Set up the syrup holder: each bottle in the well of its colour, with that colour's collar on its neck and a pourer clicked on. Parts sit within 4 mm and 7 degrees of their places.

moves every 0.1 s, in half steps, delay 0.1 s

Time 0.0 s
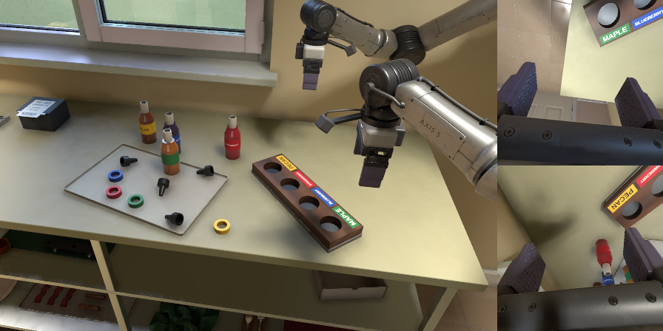C537 R545616505500600500487500401094e618598529 L560614400500600500513500599094e603577331

hold
B502500502
B506500506
B512500513
B519500520
B526499527
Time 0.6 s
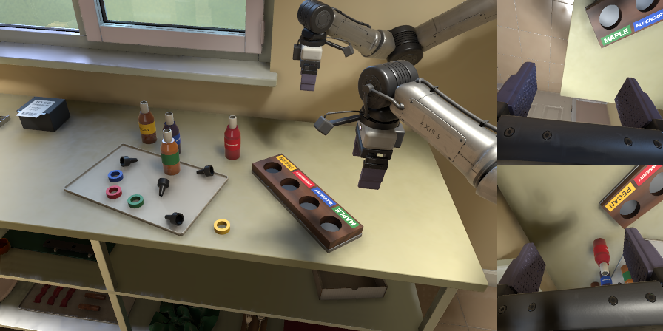C537 R541616502500600500489500401094e611598528 L558614397500600500511500599094e603577329

B533498534
B539497540
B545496545
B550494550
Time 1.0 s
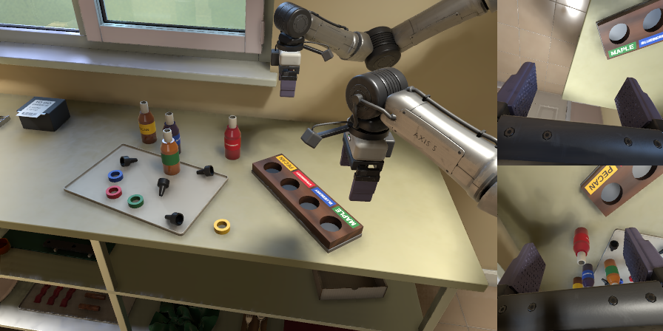C537 R525616491500600500498500400094e594598524 L551614388500600500502500600094e601577325

B556491555
B560488559
B564485563
B567481566
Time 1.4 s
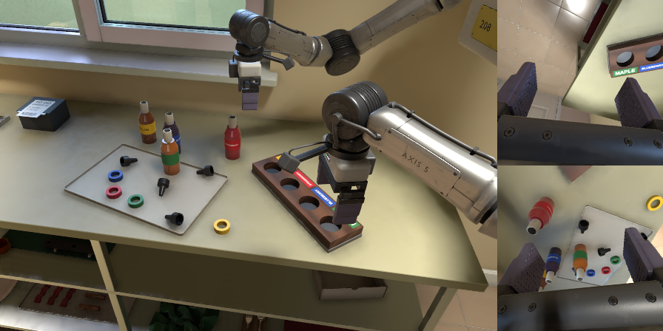C537 R497616471500600500513500401094e560598514 L538614373500600500487500599094e598577318

B569477569
B569473570
B569469571
B569465571
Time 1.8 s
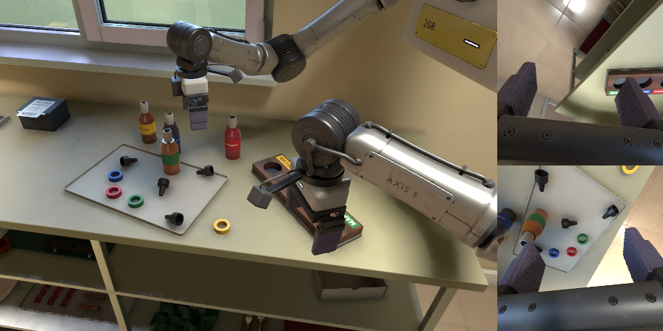C537 R465616445500600500532500405094e520598499 L525614357500600500468500595094e595577315

B567462571
B563460570
B558458569
B553457567
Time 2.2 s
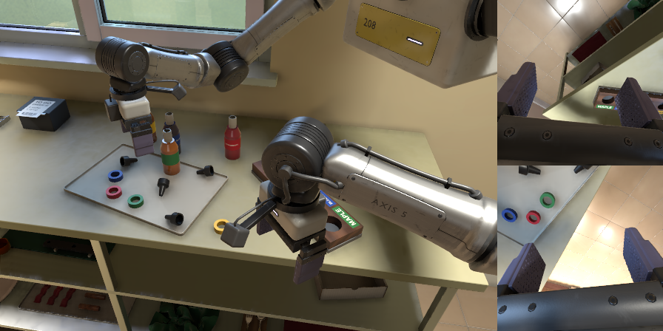C537 R436615415500600500553500415094e472598478 L514614343500600500447500585094e591577318

B548457563
B544458559
B538460555
B532462550
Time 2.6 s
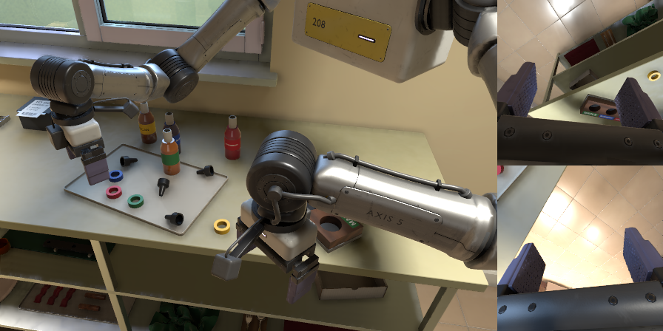C537 R421616395500600500566500425094e451598466 L510614336500600500434500575094e590577323

B527465545
B523470539
B518474534
B514479528
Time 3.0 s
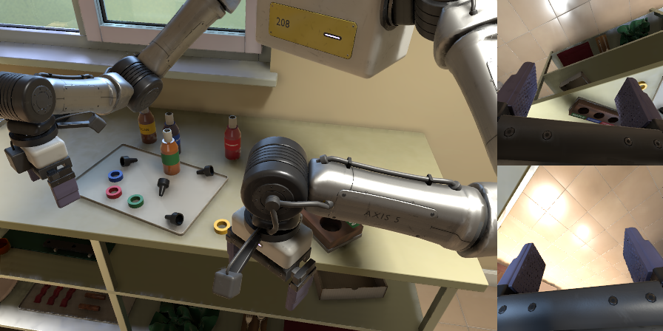C537 R412615378500600500576500435094e430598451 L508614333500600500424500565094e590577333

B510484520
B506489513
B503494507
hold
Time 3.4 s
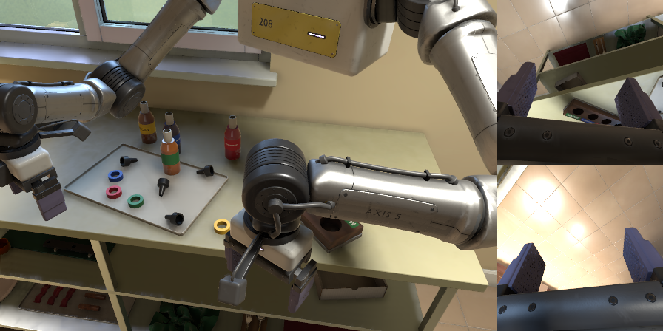C537 R410615373500600500579500439094e425598448 L508614332500600500421500561094e589577335

hold
hold
hold
hold
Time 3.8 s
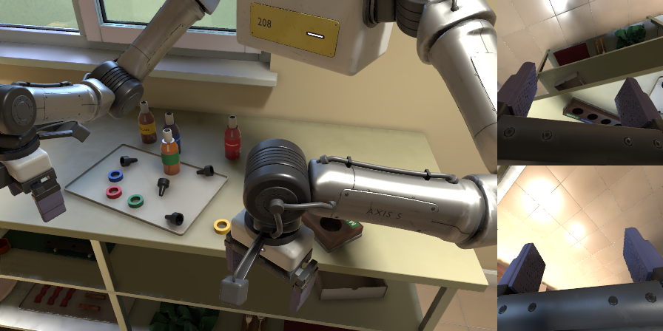C537 R410616372500600500579500439094e425598447 L508614332500600500421500561094e590577336

hold
R500498500 L500498500
R500492500e500492500 L500492500e500492500
R500480500e500480500 L500480500e500480500
R500468500e500468500 L500468500e500468500
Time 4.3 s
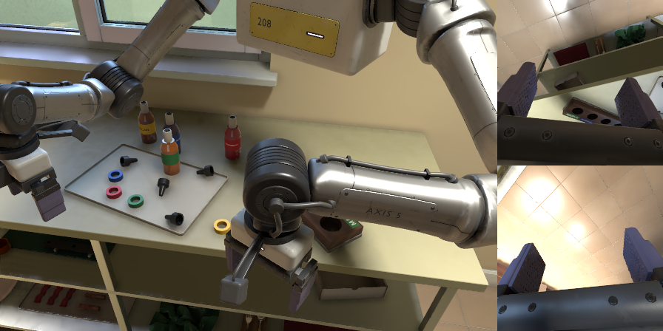C537 R410615372500600500579500439094e425597447 L508614332500600500421500561094e589576336

R500458500e500460500 L500458500e500460500
R500448500e499454498 L500448500e499454498
R499446498e497452497 L500446500e499452498
R499450498e499454498 L499452498e499454498
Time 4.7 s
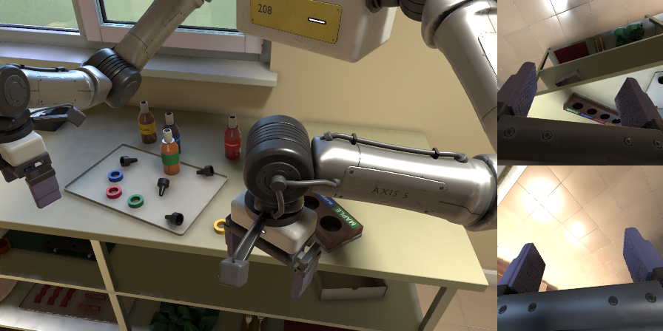C537 R410605372500600500579500439094e424587447 L508603333500600500421500561094e589566335

R500456500e500456500 L500458500e500456500
R501458502e500458500 L500458500e500458500
R500460500e500458500 L500458500e500458500
R500462500e501460502 L500460500e500460500
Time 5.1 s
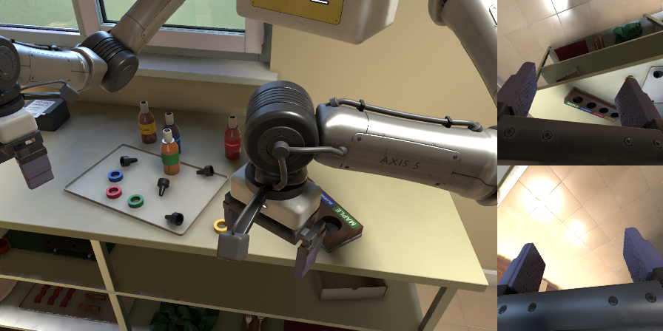C537 R410597372500600500579500439094e424580447 L508595332500600500421500561094e589559335

R500460500e500458500 L500460500e500458500
R500456500e500458500 L500458500e500458500
R500458500e500458500 L500460500e500458500
R500460500e500458500 L500460500e501460502
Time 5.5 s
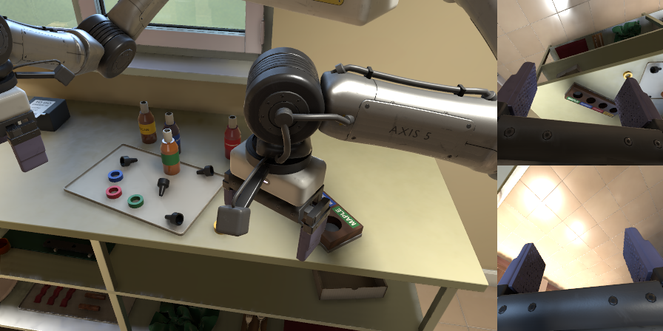C537 R410587372500600500579500439094e424569447 L508586332500600500421500561094e589548335

R500460500e500458500 L500458500e500458500
R500460500e500458500 L500458500e500458500
R500458500e500458500 L500458500e500458500
R500458500e500458500 L501460502e501458502
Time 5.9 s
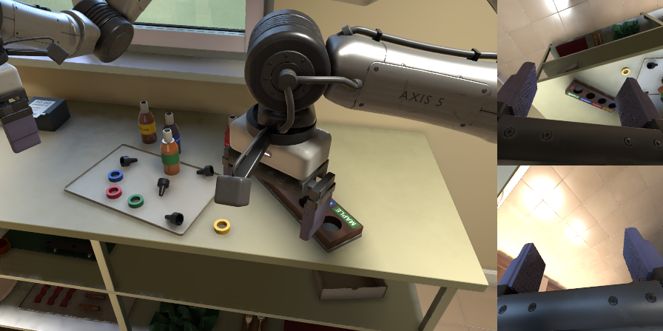C537 R410580372500600500579500439094e424563447 L508578332500600500421500561094e589542335

R500460500e500458500 L500460500e500458500
R500466500e501460502 L500468500e501460502
R500480500e503472503 L500480500e500472503
R500492500
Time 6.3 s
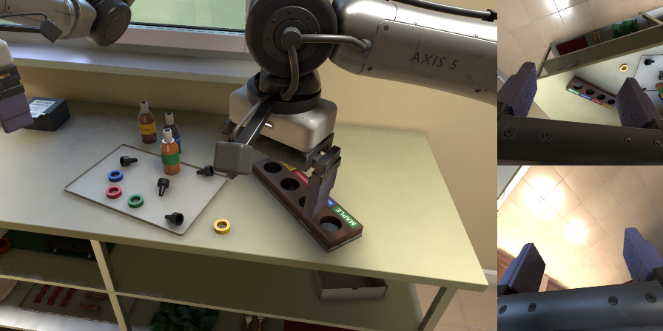C537 R410572372500600500579500439094e424554447 L508570332500600500421500561094e589533335

L500498500
hold
hold
hold
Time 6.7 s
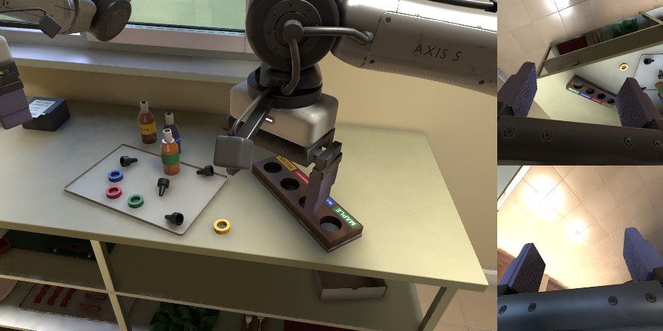C537 R410571372500600500579500439094e425553447 L508569332500600500421500561094e589532336

R503498510500496500460e490500513
R507500525500492500460e478500531
R514516548500484500460e464502560
R520536569500478500500e453502585
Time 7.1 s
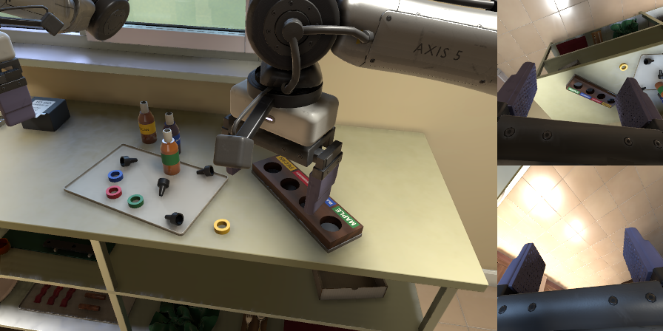C537 R410570374500600500581500442094e423553450 L508569332500600500421500561094e589532336

R524552583500472500500e447498603
R528560591502468499460e448490607
R530562594502466499462e463496606
R530564594500466497500
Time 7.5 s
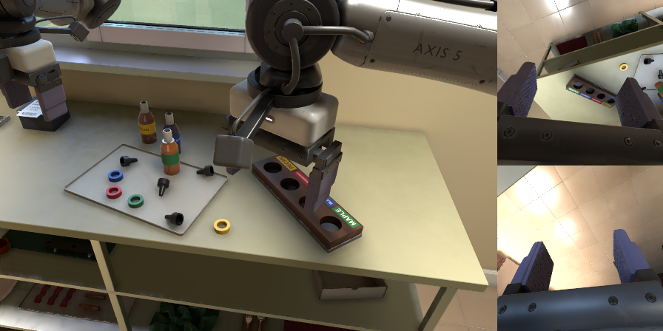C537 R415580390499600500591501458068e413552469 L508569332500600500421500561094e589532336

R530564594500466497500
R530564594500466500500
R529562592500468500500
R529562592500468500500
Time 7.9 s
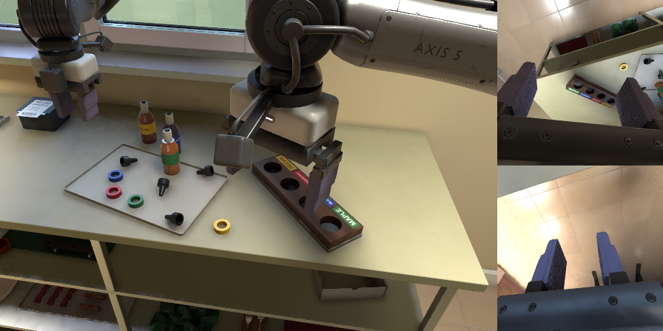C537 R422593409500600500598500481039e411554490 L508569332500600500421500561094e589532336

R528562591500468500500
R528560591502468499500
R529562592502466499500e512490581
R529562595500466500500
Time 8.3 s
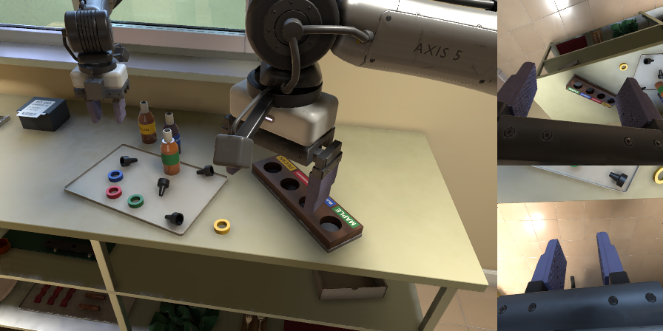C537 R428606428500600500600500504039e412553508 L508569332500600500421500561094e589532336

R530562594500468500500
R528560591500468500500
R528562591500468500500
R529562592500468500500
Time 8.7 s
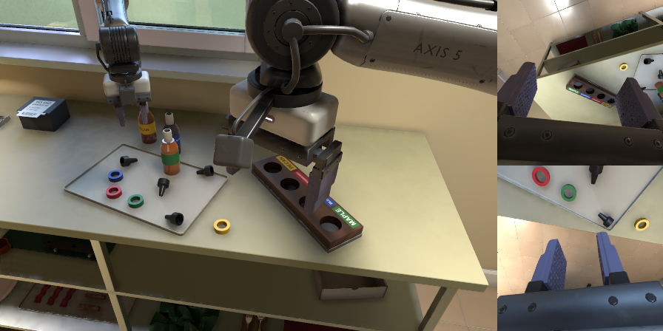C537 R435620449500600500595500530039e414548526 L508569332500600500421500561094e589532336

R529562592500466500500
R529560590500468500500
R527556584500470500500
R521548573500474500500
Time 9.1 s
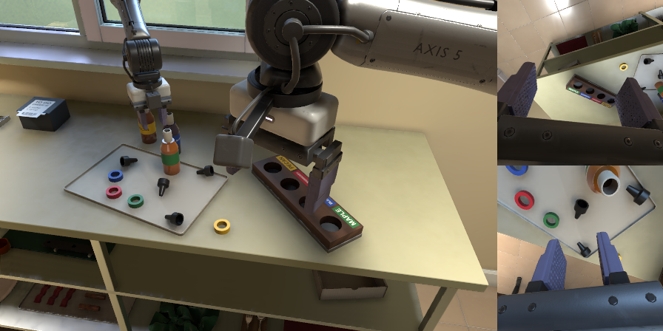C537 R441633468500600500586500551039e417544535 L508569332500600500421500561094e589532336

R515534553500482500500
R511522535500490500500
R506510516
R502504506
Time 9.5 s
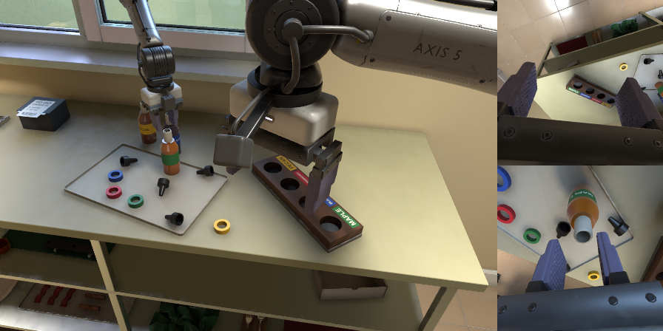C537 R444639478500600500580500561039e418543538 L508569332500600500421500561094e589532336

hold
R500500500
R499502498
R499514498
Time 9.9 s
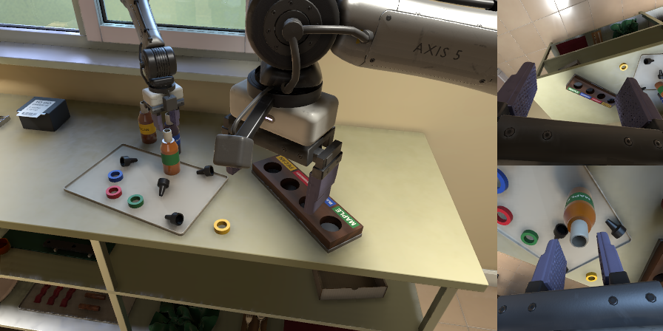C537 R444640479500600500579500561039e418543538 L508569332500600500421500561094e589532336

R499530498502500499500
R502540499
R502542499500500500480
R500532500
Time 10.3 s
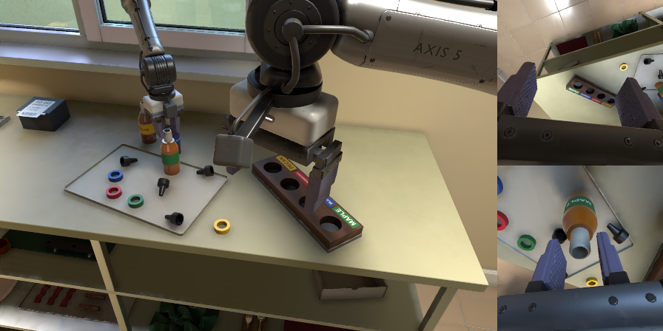C537 R444646478500600500579499561039e420547536 L508569332500600500421500561094e589532336

R500518500
hold
hold
R500500500
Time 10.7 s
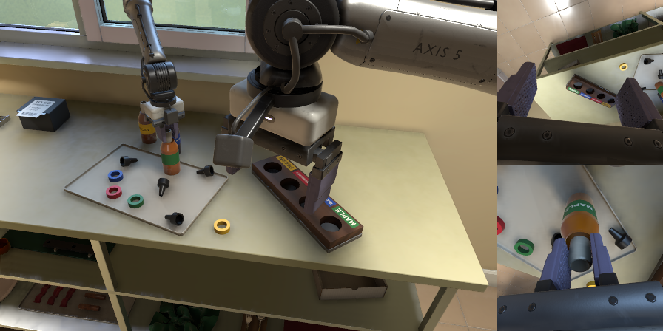C537 R444649478500600500579500561024e421549535 L508569332500600500421500561094e589532336

hold
hold
R500500500500500500493
R500500500500500500504
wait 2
R500488500
R500474500
R503454497
R511438494
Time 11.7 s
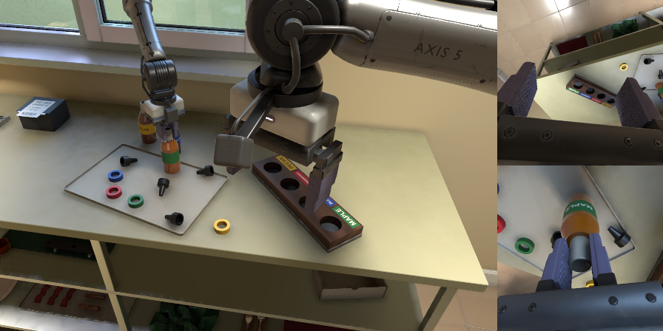C537 R444647478500600500579500561023e421548536 L508569332500600500421500561094e589532336

R520442489
R524458488
R518480490
hold
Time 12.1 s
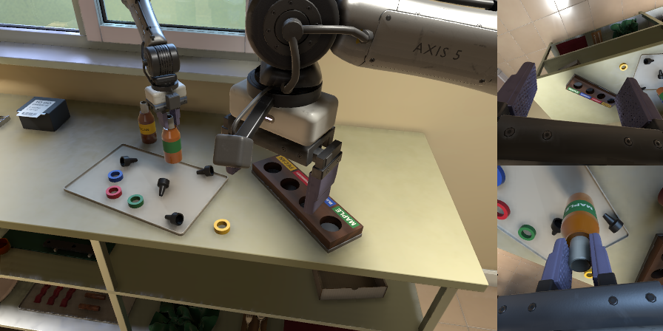C537 R448637477500600500579500561023e419544537 L508569332500600500421500561094e589532336

R500498500
R500498500
B500501501
B499503510
B496506527
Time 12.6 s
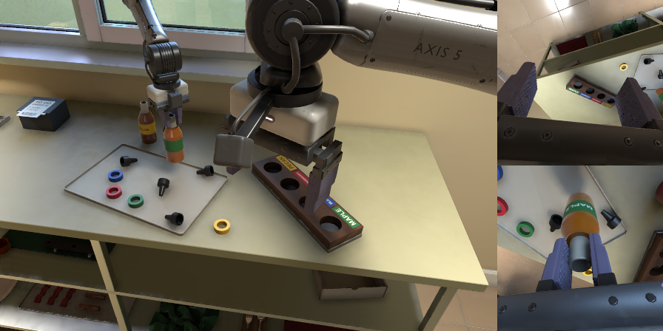C537 R449636476500600500579500561023e419545537 L508569332500600500421500561094e590532336

B493511546
B493515558
B493516562
B494514557
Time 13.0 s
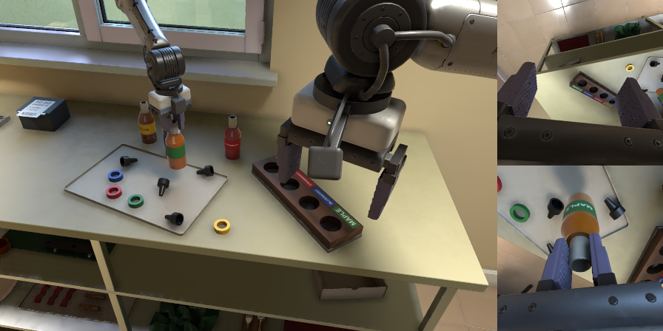C537 R453636463500600500570500571023e415545517 L532569329500600500413500549094e615532345

B496511545
B498507526
hold
hold
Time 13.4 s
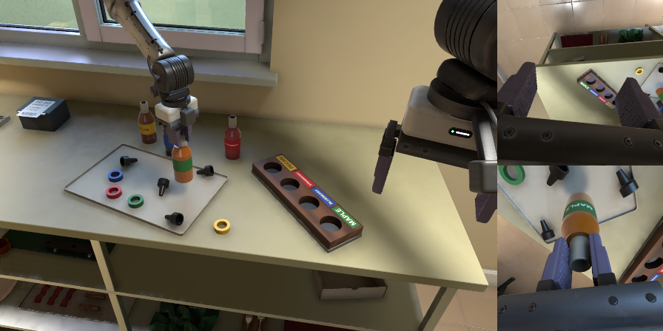C537 R458636453500600500562500578023e414545505 L551569328500600500408500540094e629532351

hold
hold
hold
hold
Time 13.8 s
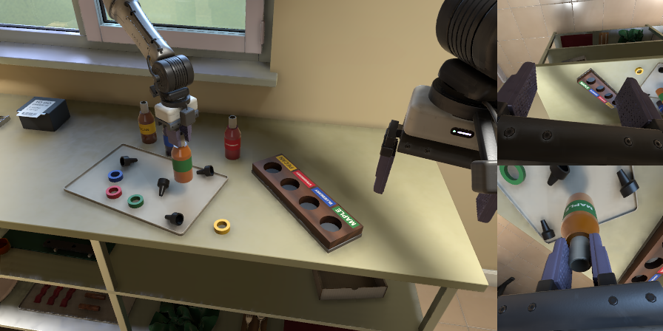C537 R458636453500600500562500578023e414545506 L550569328500600500408500540094e628532351

R504486499500498500500
R512476495500496500500
R535478486500488500500
R563488476500480500500
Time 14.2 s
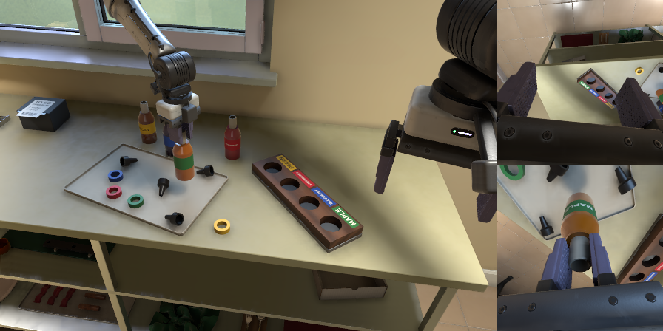C537 R459633453500600500561500580023e414544506 L550569328500600500408500540094e628532351

R591494466500472500500
R603498462500468500500
R609500460499466498500
R612502460499466498500
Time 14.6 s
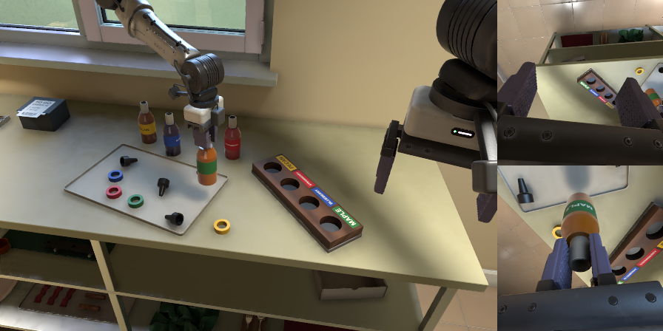C537 R478632446500600501543500590023e421556500 L550569328500600500408500540094e628532351

R609502460499466498500
R609502460499466498500
R609500460499466498500
R609500460500466500500
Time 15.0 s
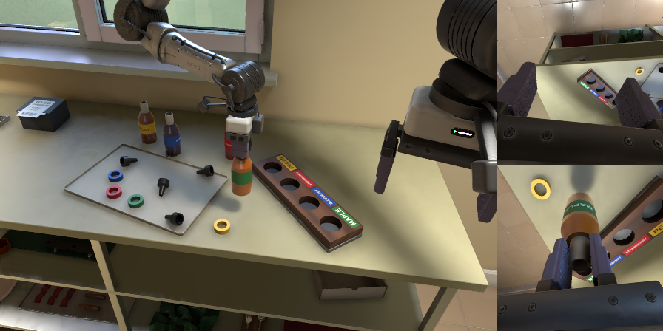C537 R501633437500600500520500598023e435570488 L550569328500600500408500540094e628532351

R609500460500466500500
R609502460500466500500
R610502461499466498500
R609500460499466498500
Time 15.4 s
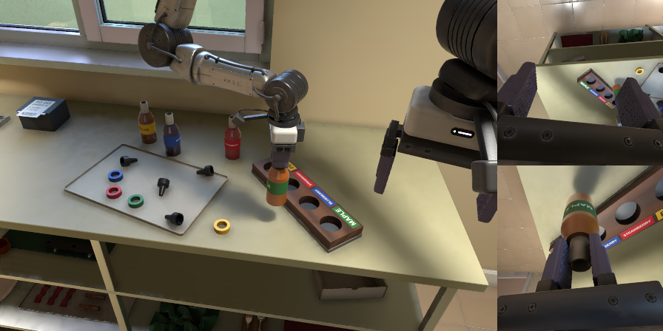C537 R523634429500600500495500600023e451580473 L550569328500600500408500540094e628532351

R609500460500466500500
R608500461500466500500
R594504467500470500500
R574508473500476500500
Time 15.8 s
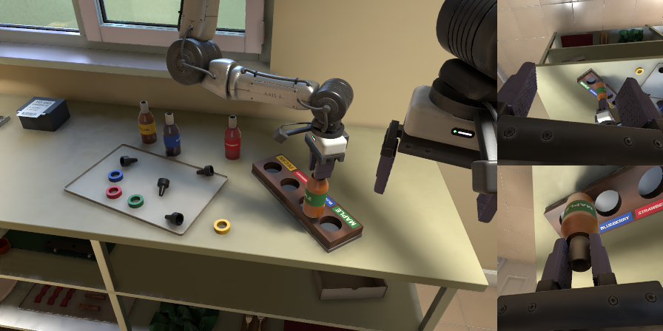C537 R548635420500600500469500595023e474584455 L551569328500600500408500540094e628532351

R549512483502484499500
R530512489500492497500
R512508495
hold
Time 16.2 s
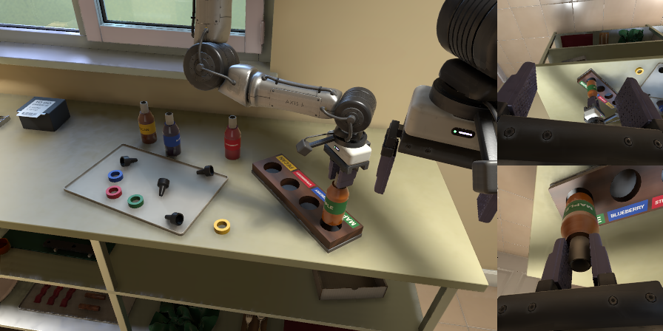C537 R555637417501600500462500592023e480583452 L550569328500600500408500540094e628532351

hold
hold
R497510500500500503500
R494520499
R497524500
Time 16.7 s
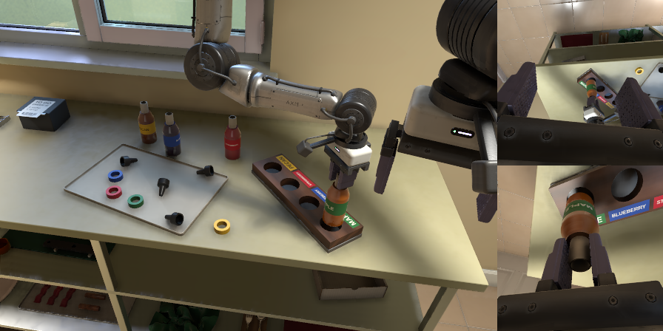C537 R555638417500600500462500593023e481583451 L550569328500600500408500540094e628532351

R500522500
R500526500
R500528500
R500522500
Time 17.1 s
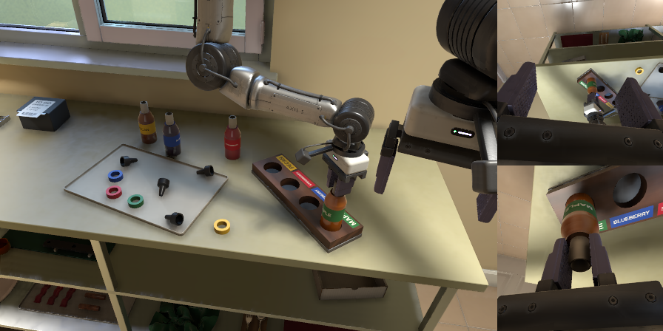C537 R554644417500600500462500592023e482584452 L550569328500600500408500540094e628532351

R502514499
R500506500
hold
hold
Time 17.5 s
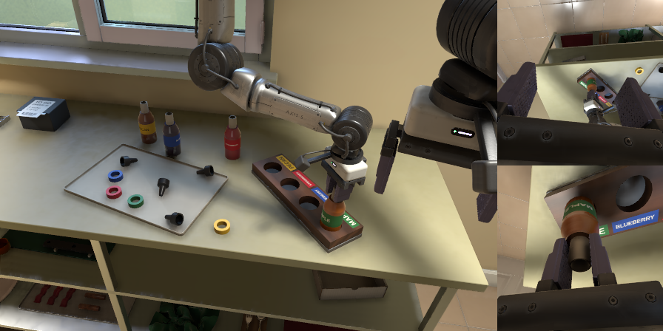C537 R554647417500600500462500592023e483584452 L550569328500600500408500540094e628532351

R500502500500498500516
hold
hold
hold
hold
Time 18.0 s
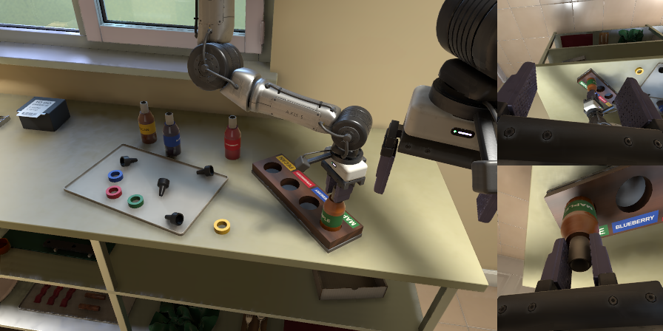C537 R554647417500600500461500592029e483584452 L550569328500600500408500540094e628532351

hold
R500490500
R500474500
R486458509500492500500
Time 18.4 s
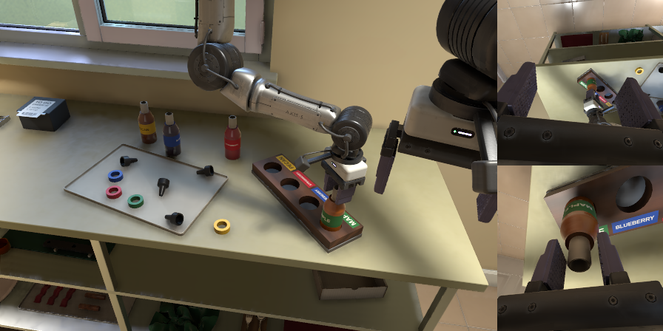C537 R554647417500600500461500592039e482584452 L550569328500600500408500540094e628532351

R468448524500482500500
R442454543501472502500
R420472560501466502500
R408490570500462500500
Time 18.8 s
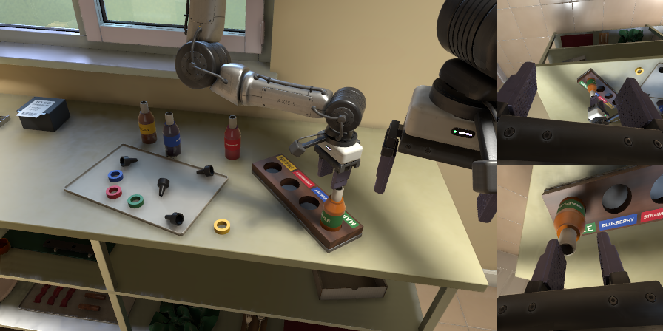C537 R546637423500600500448500586039e468582454 L550569328500600500408500540094e628532351

R402500573500462500500
R402504573500462500500
R403506571501464502500
R403506574501464502500
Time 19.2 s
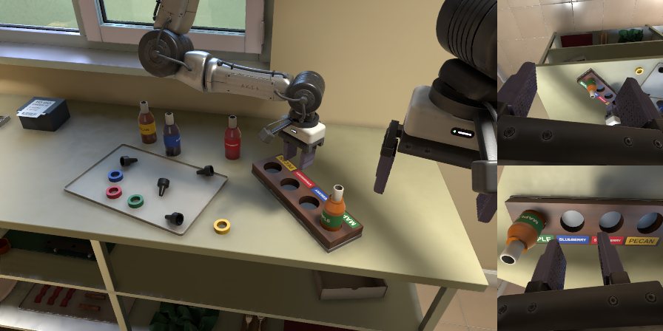C537 R529636436500600499430500571039e452579460 L550569328500600500408500540094e628532351

R405506573500464500500
R403506571502462499500
R403506571501462502500
R405506570501464502500e421440533
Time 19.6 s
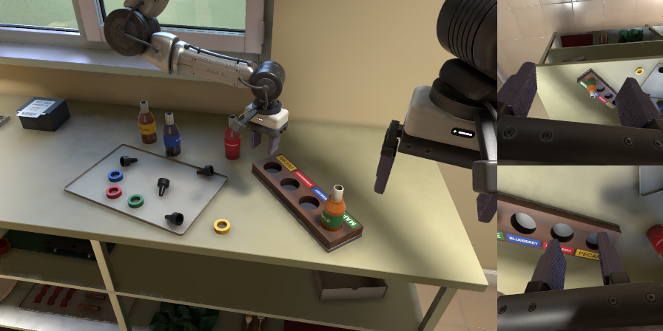C537 R509638452500600500414500550039e433569468 L550569328500600500408500540094e629532351

R406506572500464500500
R403504571500464500500
R405504573500464500500
R405506573500462500500
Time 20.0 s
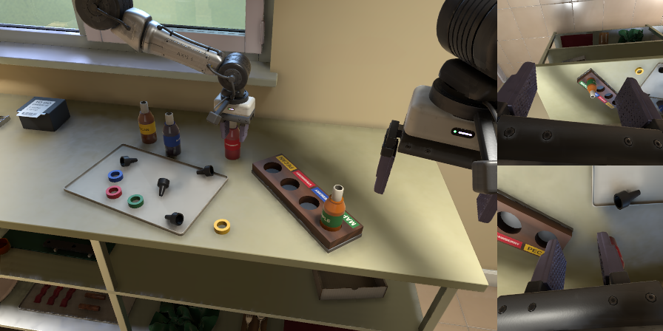C537 R490639466500600499404500526039e417556476 L550569328500600500408500540094e628532351

R405506573500462500500
R403504571500464500500e460428561
R405504570501464502500e466430566
R405506573501464502500e476434569
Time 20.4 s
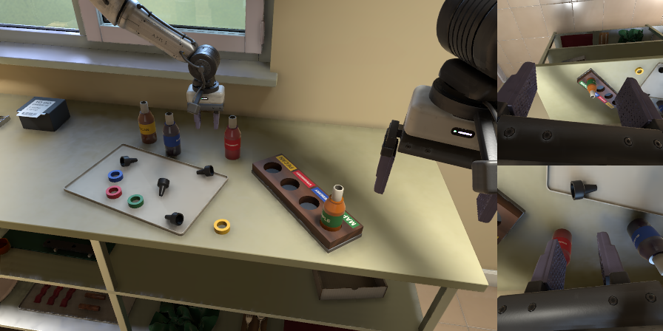C537 R470640481500600499400500500039e407542487 L550569328500600500408500540094e628532351

R405506573500462500500e480436558
R409504569500466500500e484442544
R419504559500470500500e490452539
R437502546500476500500e495462535
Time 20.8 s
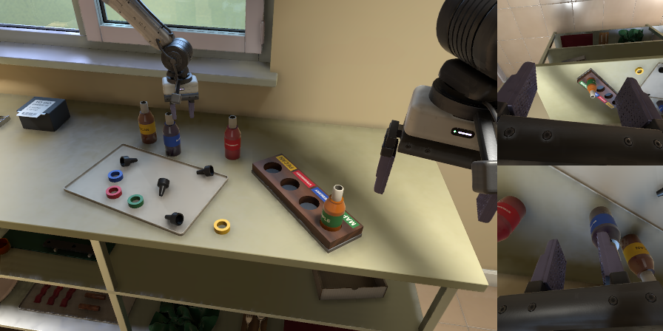C537 R449641498500600499404500472039e403526501 L550569328500600500408500540094e628532351

R454502535500484500500
R472502520500492500500
hold
hold
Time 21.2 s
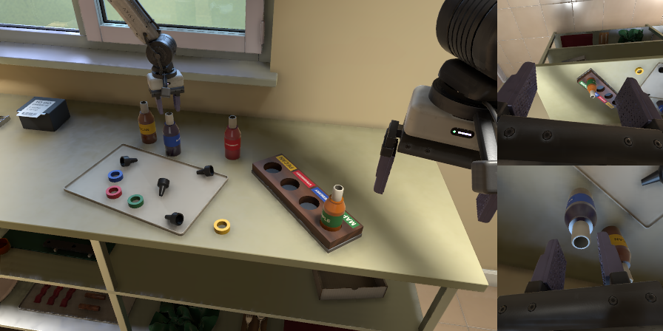C537 R441641504500600499408500462039e402523504 L550569328500600500408500540094e628532351

hold
hold
R502514499
R502530499
